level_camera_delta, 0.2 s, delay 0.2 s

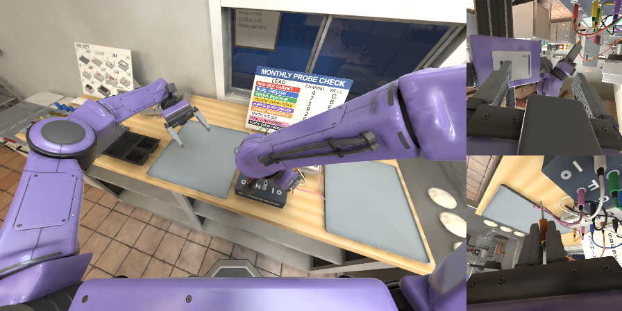R 176 425 236, 61 78 13, -50 26 83, 11. L -130 374 385, 61 33 -72, 79 -14 60, 94. Base. Head 0 52. Camera 595, 0 78 62, 100 0 0

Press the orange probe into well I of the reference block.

R483535516524510516489 L500500500 B500500500 E500499
